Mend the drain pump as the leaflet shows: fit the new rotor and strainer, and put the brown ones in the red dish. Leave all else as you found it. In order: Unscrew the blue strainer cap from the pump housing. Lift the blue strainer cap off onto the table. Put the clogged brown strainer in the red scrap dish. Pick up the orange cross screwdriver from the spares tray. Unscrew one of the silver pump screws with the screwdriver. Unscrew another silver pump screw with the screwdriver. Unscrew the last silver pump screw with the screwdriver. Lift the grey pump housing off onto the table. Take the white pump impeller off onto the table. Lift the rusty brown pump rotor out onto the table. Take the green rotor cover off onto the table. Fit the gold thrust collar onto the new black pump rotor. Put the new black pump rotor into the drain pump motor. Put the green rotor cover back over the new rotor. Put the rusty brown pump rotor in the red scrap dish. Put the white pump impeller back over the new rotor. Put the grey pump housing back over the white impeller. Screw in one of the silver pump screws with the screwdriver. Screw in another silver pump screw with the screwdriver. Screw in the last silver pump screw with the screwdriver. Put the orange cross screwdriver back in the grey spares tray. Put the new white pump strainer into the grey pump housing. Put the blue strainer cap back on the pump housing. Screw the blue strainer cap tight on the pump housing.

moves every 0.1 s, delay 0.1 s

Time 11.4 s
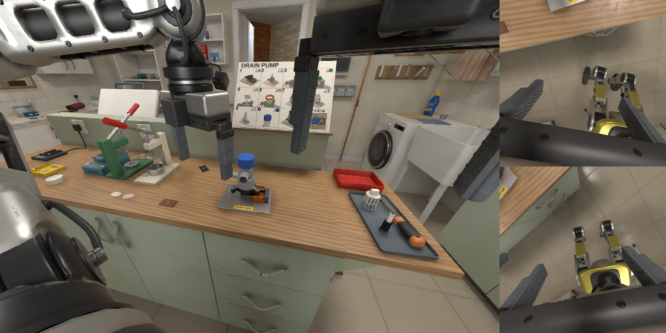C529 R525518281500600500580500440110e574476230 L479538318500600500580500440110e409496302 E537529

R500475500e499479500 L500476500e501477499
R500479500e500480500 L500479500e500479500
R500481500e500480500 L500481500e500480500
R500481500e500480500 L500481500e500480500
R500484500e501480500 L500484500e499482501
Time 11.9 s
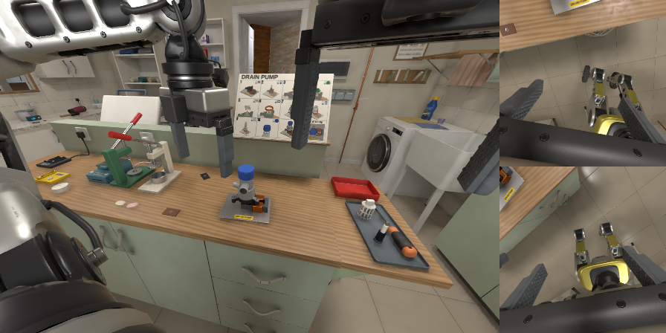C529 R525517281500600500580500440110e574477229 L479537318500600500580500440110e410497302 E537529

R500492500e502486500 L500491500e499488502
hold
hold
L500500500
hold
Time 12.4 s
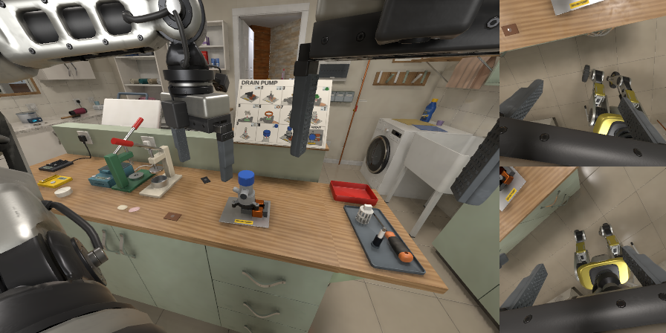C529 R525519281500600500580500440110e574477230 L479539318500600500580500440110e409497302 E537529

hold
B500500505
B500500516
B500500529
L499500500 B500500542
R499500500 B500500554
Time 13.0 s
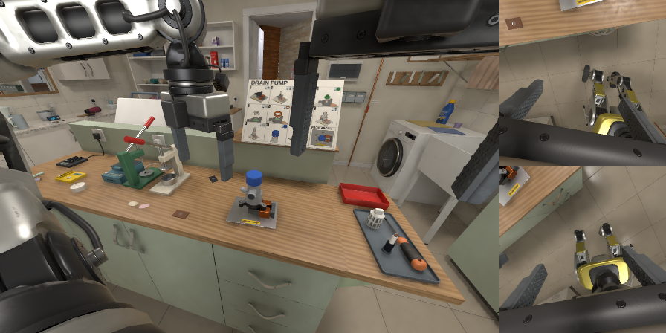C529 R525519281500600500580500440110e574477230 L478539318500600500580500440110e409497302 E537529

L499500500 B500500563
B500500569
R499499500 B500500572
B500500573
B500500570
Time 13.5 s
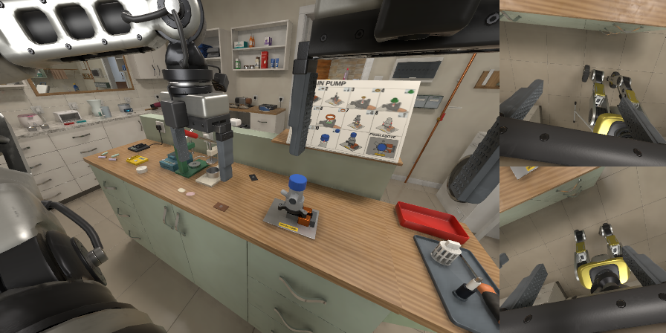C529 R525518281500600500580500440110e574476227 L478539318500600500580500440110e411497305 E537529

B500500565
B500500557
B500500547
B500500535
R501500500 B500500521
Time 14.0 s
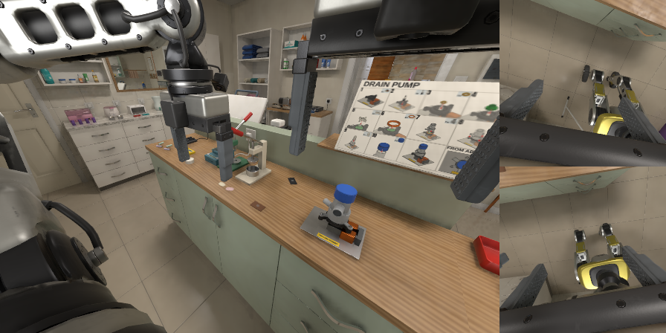C529 R525518281500600500580500440110e574476230 L478539318500600500580500440110e409497302 E537529

B501500508
L501500500 B510500501
B525500499
R502501502 B540500500
B550500500
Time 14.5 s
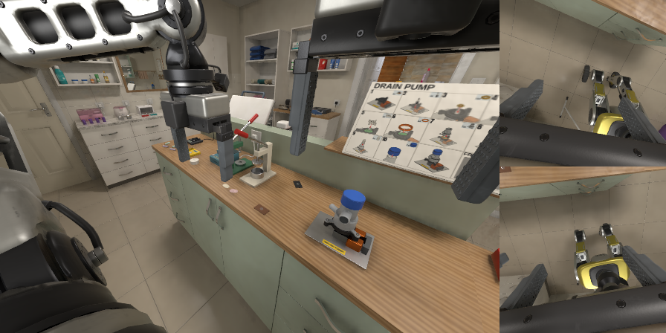C529 R525518281500600500580500440110e574477230 L479539318500600500580500440110e409497303 E537529

B554500501
B551500501
B541500500
B527500500
B511500500
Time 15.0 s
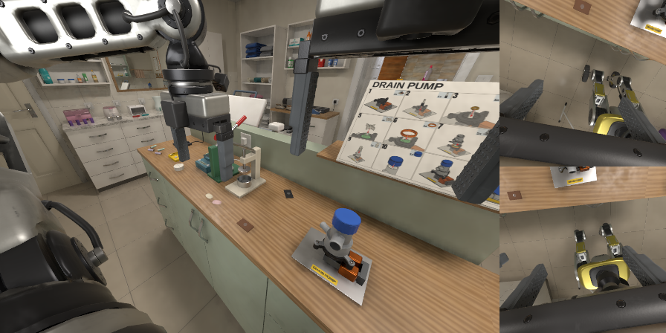C529 R525519281500600500580500440110e573476229 L478539318500600500580500440110e409497302 E537529

hold
hold
B501500500 E491502
E468509
E439517
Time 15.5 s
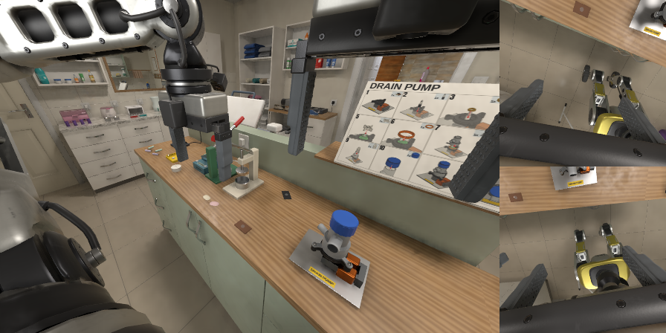C530 R523518282500600500582500443110e574476232 L475539317500600500582500443110e406497298 E535529

E418522
E419521
E442515
hold
hold
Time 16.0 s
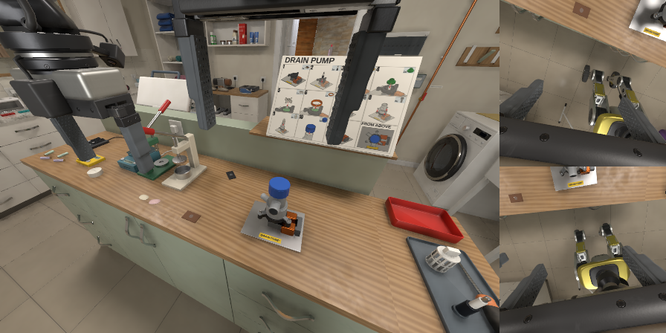C535 R502516287500600500597500476110e567474258 L445537303500600500597500476110e387494262 E514535

hold
hold
hold
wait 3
R498501499499501502500
R494501498498503505500
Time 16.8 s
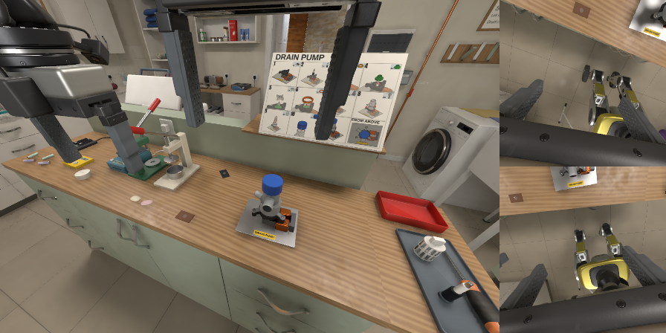C535 R501516287498600499597502476110e567474260 L444537302500600500597500477110e387494260 E514535

R491501497497504507500
R488501496496506509500
R484501496495508512500e507503501
R481499495493510515500e509503501
R479497493491511517500e511505503
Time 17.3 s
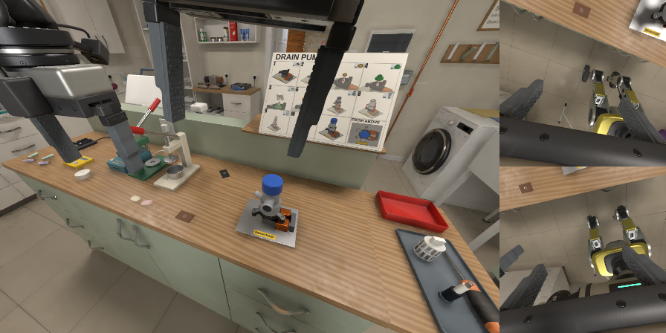C535 R493516285479597492591517463110e570476261 L444537302500600500597500477110e387494260 E513535

R477494493489513518500e512506504
R475490494486516520500e513507504
R474485494483518522500e515509504
R475480496481520523500e516510504
R476475500477522523500e517511504
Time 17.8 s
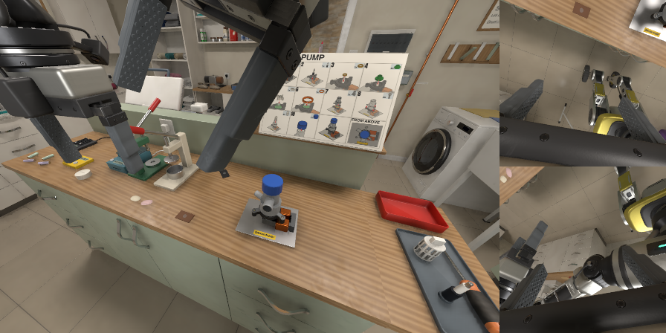C535 R480510282440577480564532430110e578480263 L444537302500600500597500477110e387494260 E514535

R478470505474524524500e517511504
R483467511471525524500e519513504
R488464517467526524500e519514503
R494462524463526525500e520515502
R502464532461527525500
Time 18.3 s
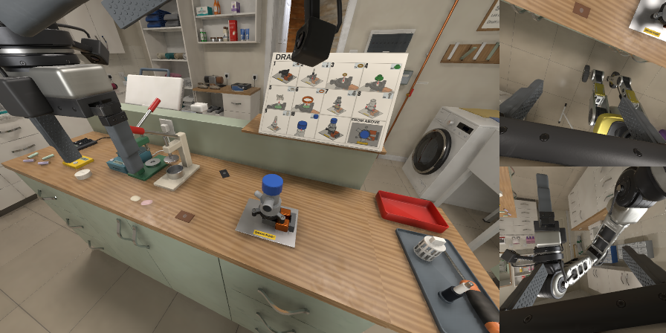C535 R471491289406530487513497401110e587487264 L444536302500600500597500477110e387494260 E513535

R511468541459527525500
R519474548456527525500
R527483553454527525500
R535495556453527525500
R542507557452527525500
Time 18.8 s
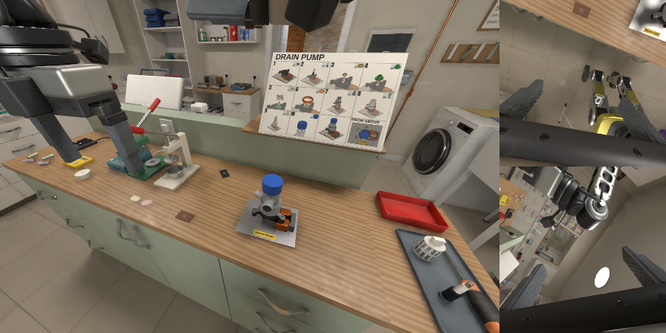C535 R483480315406491532487421440110e598496264 L444536302500600500597500477110e387494260 E514535

R548520555452527525500
R552533550453527525500
R555545543454528524500
R557555534455529522500
R558561522456529521500
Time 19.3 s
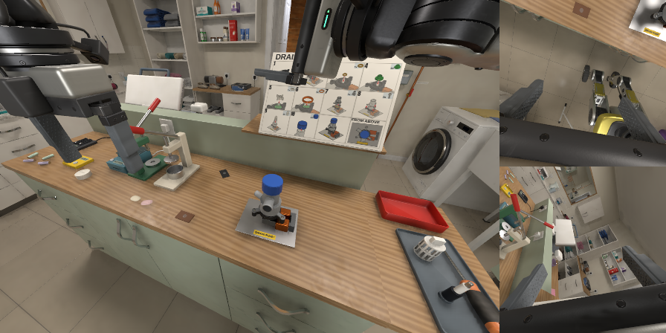C535 R515503342443510582528409531110e608507262 L444536302500600500597500477110e386494260 E513535

R558564511456530522500e514512490
R556565500456532524500e512508489
R553563489456533524500
R549559478458534522500
R543554469461533519500
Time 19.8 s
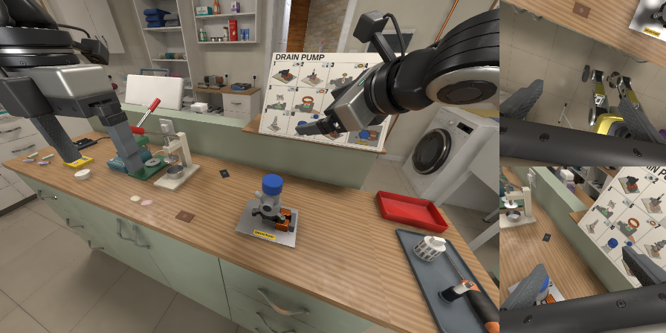C535 R544537336479562575584472547110e615513256 L444537302500600500597500477110e386494260 E513535

R538549462463532515500
R533542457466530512500
R527535455469528508500
R522528455472525506500e505507494
R519521457475522504500e505508494
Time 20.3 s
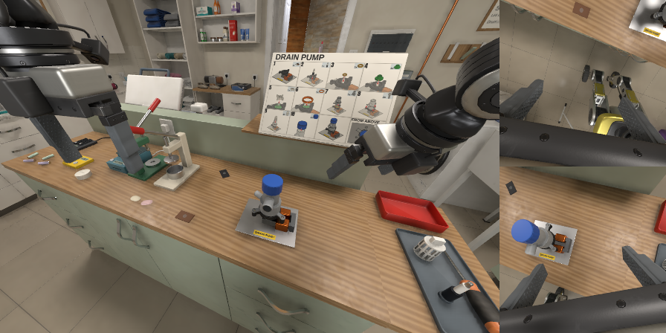C535 R559556315494592539600505505110e619517250 L444537302500600500597500477110e387494260 E513535

R517515460477519502500e504506495
R513510465480516500500
R510507470484513499500
R508505476487510499500
R506502482490507500500
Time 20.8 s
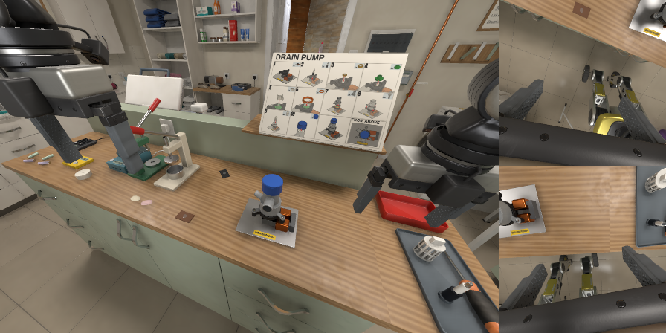C535 R566562296499600506597502475110e621519247 L444537302500600500597500477110e387494260 E514535

R504501487494505500500
R503500493497503499500
R501500498
hold
hold
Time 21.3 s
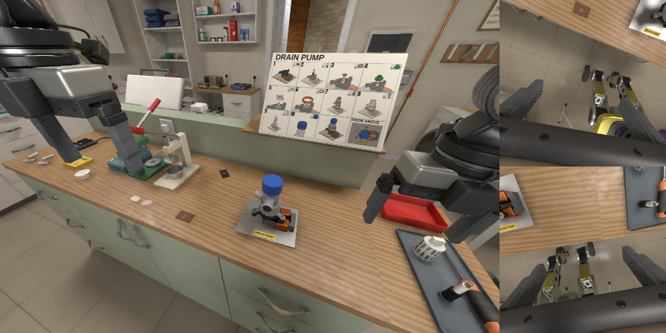C535 R567563293500600500595500470110e622519246 L444537302500600500597500477110e386494260 E513535

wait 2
L499500500
L498500500500499499500
L496501500500498499500
L495502500500498498500e495505495
L493502499500497497500e494507492
L492502499500496496500e492510492
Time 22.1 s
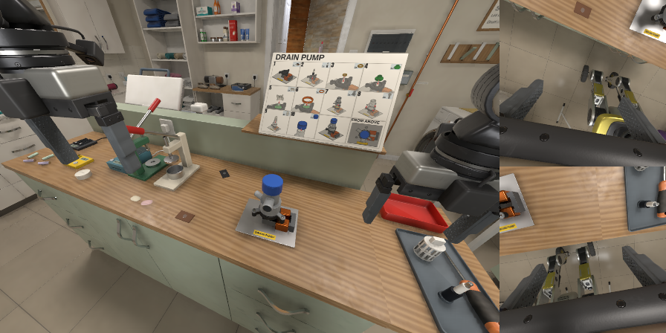C535 R567563293500600500595500470110e622519246 L441537302503600500598497481110e384497258 E513535

L492504499500496496500e491513492
L492505498500497495500e490516492
L492506498500497495500e490518493
L493507498500497494500e490520494
L495509498499497493500e490522495
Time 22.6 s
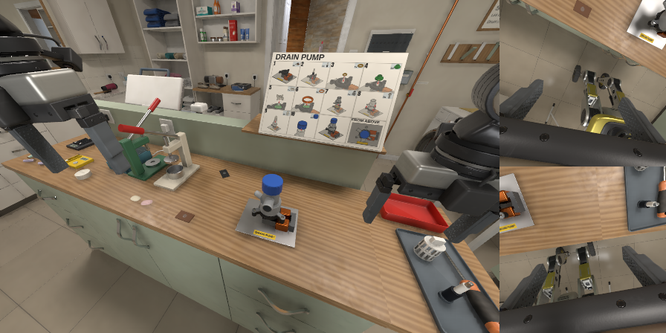C535 R567562293500600500595500470110e622519247 L437540302512599501598488486110e379506255 E514535

L497510498499498493500e491524498
L500511499499499493500e492526501
L503511499498500492500e494527504
L506511499498502493500e496525507
L510511499499504494500e497525510
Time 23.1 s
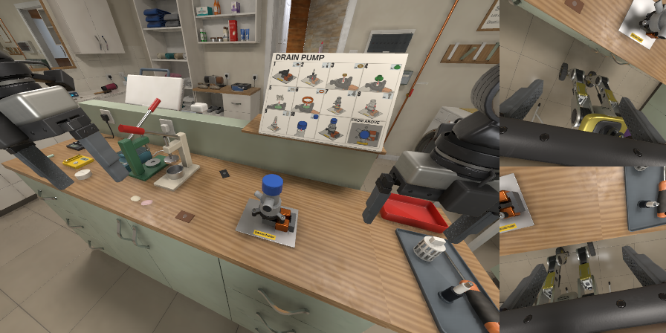C535 R567562293500600500595500470110e622519246 L438546301528596498595472488110e375521256 E513535

L513511499499505494500e499525514
L516510499499506494500e501523518
L518509499499508496500e504521522
L520507499499509497500e507518525
Re499498500 L522506499500510498500e508512526
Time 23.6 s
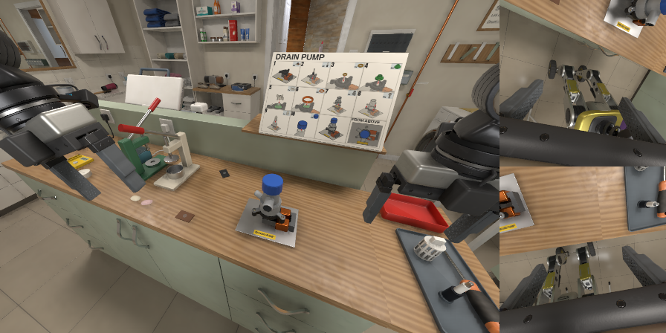C535 R567562293500600500595500470110e622518247 L446551300535593493591464478110e376533266 E514535

L522505498501510500500e510507526
Re500504501 L522503497502511502500e512503528
L521503497502511503500e512498527
Re500502500 L519502497503510504500e513495525
Re500501500 L516502497503510505500e514491523
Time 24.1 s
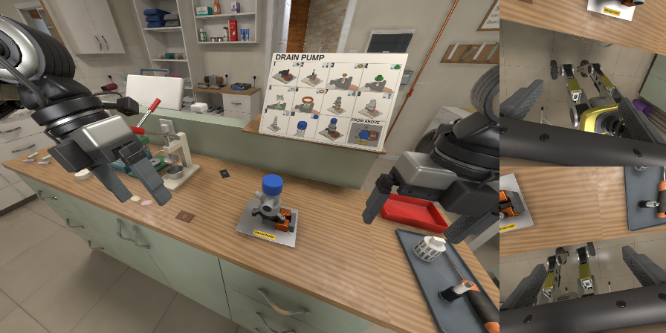C535 R567563293500600500595500470110e622519247 L458553299530595489585468458110e383534280 E513535

L514501497503510506500e513489520
L512501497504509507500e514484518
L510501497505507507500e513484515
L508501498504506507500e513483513
L506501498504506507500e512484511
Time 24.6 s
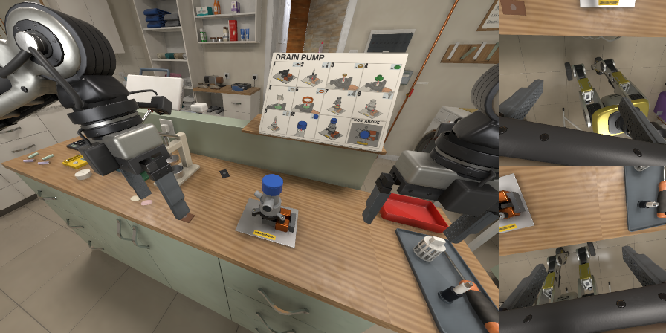C535 R567563293500600500595500470110e622519247 L464554298517598492581482444110e390526290 E513535

L504500499504505507500e511485509
L502500499504504507500e510485507
L502500500504503506500
L501500500503502505500e507489504
L500500500502502504500
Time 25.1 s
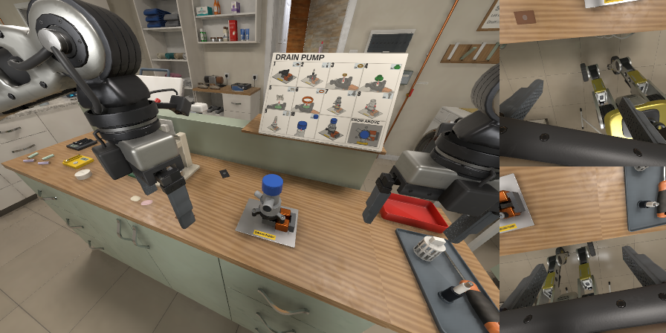C535 R567563293500600500595500470110e622519247 L466554297503600498577496437110e395519294 E513535

Le501493499
L500500500501501501500
hold
hold
E493502
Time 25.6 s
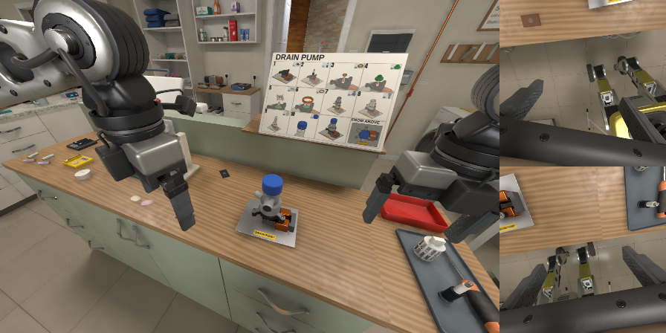C535 R567563293500600500595500470110e622519247 L466554297500600500576500435110e396516294 E513535

E471508
E439516
E409524
E395528
E401526
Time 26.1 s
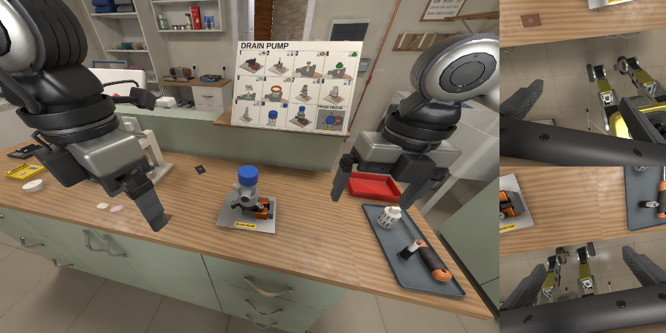C539 R547561309500600500600500497110e612518279 L449552286500600500591500458110e382515264 E498539

E427519
hold
hold
hold
hold
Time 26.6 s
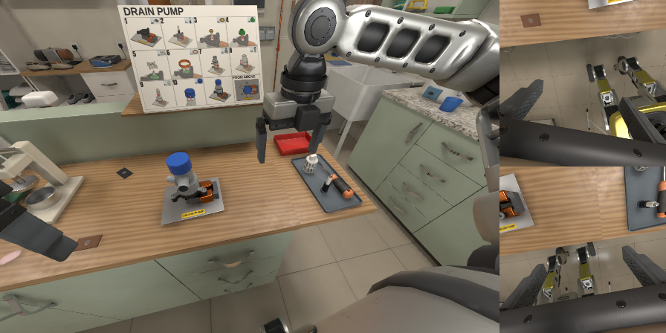C544 R520559320500600500596500528110e591516312 L433550268500600500599500488110e376513227 E480544

hold
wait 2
R501499499499500500477 L503501512500500500496
R501498498499500500460 L507502525500500500488
R502497499500500500460 L512504538500501500500
R502497498500500500462 L515505547500502500491
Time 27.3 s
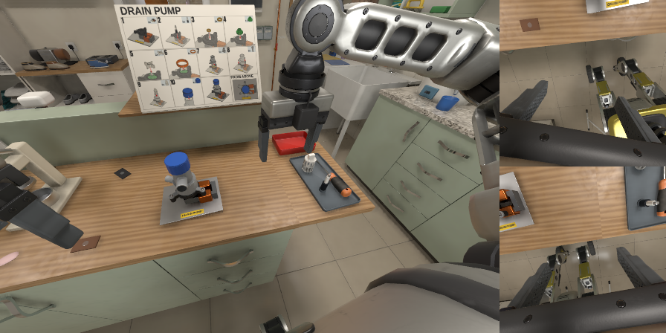C544 R520559320500600500596500528070e591516312 L435551275500600500599500488098e379512236 E480544

R501497498 L516505552500502500500e521495543
R501498499 L516506553500502500492e523496540
L516507553501502500500e525498538
R500499499 L515508552501502500495
L515512551501502500500
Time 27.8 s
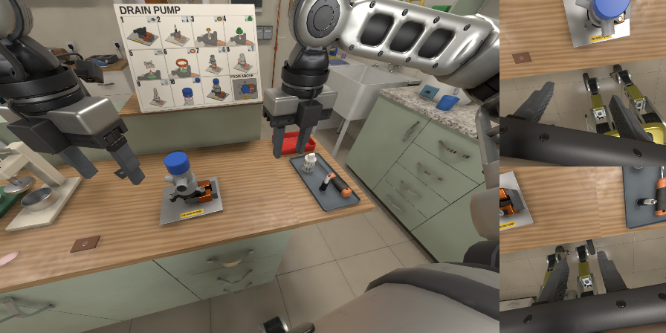C544 R521557319500600500596500528042e591515312 L444554303500600499599500484076e392511258 E480544

L515516550501503500500
L514520547501504500500
L512521542501504500500
L509518531
L506513520501502501500
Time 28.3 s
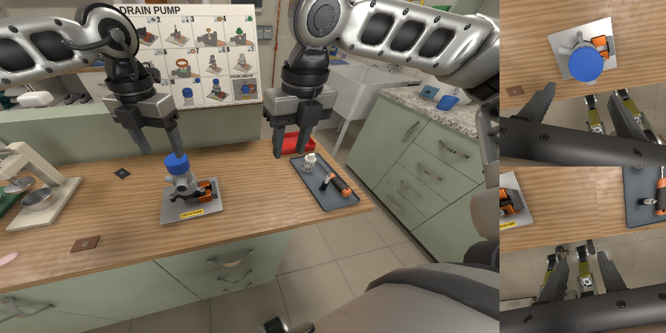C544 R521557319500600500596500528042e591515311 L451564328500600499598500479076e407516273 E480544

R500500500 L502506509
L500502503501500500500
hold
hold
L500508500500502500500
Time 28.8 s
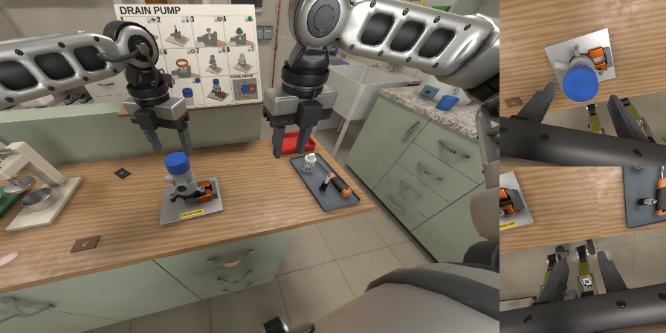C544 R521557319500600500596500528042e591515312 L452567332500600500597500478076e409517274 E480544

L499518500500504500500
L497523501500505500500
L497522501500504500500
L499518500
L500514500
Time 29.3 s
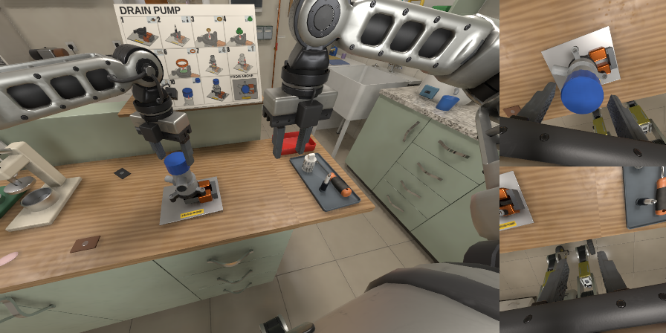C544 R521557319500600500596500528042e591515311 L451577332500600500596500471076e408523275 E480544

L500507500
hold
L500500500
L500500500500500500460
L500500500500501500460
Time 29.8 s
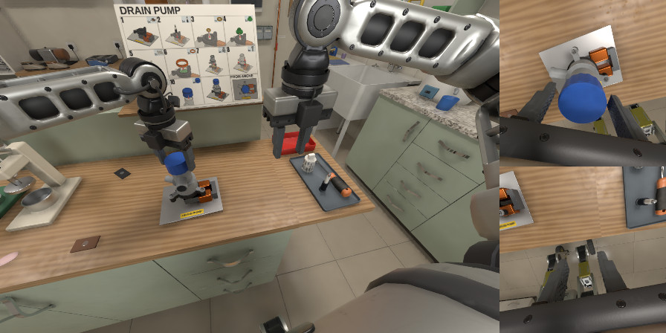C544 R521557319500600500596500528042e591515312 L451579332500600500596500471064e408524275 E480544

L500500500500501500460
L500500500500500500490
L500500500500500500490
L500500500500501500490
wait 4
L500500500500491500500
L500500500500479500500
L500500500500461500500
